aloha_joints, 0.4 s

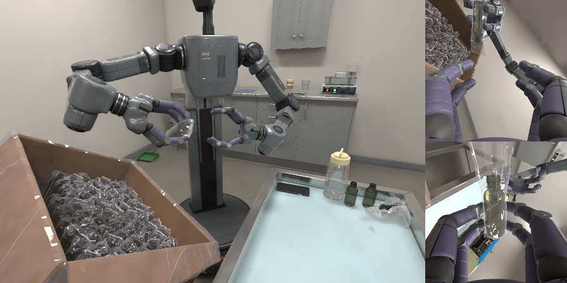R joints 61 72 -71 82 -38 83 53, 592 -269 408, -9 85 -52, -54 39 74, 28, tips 22 -26 176, 22 22 175, -22 22 175, -22 -25 175. L joints 18 36 -56 99 -27 51 -139, 467 -124 371, -9 -96 26, -37 27 89, 90, tips 22 54 176, 22 -55 176, -22 -55 176, -22 55 176. Torso joints 712. Camera 1244 -386 619, -89 29 -36, 32 95 -3
[0.312, 0.633, -0.976, 1.730, -0.464, 0.896, -2.432, 0.59, 0.022, 0.054, 0.176, 0.022, -0.055, 0.176, -0.022, -0.055, 0.176, -0.022, 0.055, 0.176, 1.062, 1.264, -1.238, 1.426, -0.655, 1.441, 0.921, 0.18, 0.022, -0.026, 0.176, 0.022, 0.022, 0.175, -0.022, 0.022, 0.175, -0.022, -0.025, 0.175, 0.712]

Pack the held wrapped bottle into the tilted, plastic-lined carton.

[0.313, 0.630, -0.978, 1.724, -0.462, 0.901, -2.434, 0.59, 0.022, 0.055, 0.176, 0.022, -0.055, 0.176, -0.022, -0.055, 0.176, -0.022, 0.054, 0.176, 1.201, 1.111, -1.273, 1.283, -0.930, 1.598, 0.879, 0.09, 0.022, -0.017, 0.173, 0.022, 0.007, 0.170, -0.022, 0.008, 0.170, -0.022, -0.011, 0.171, 0.713]
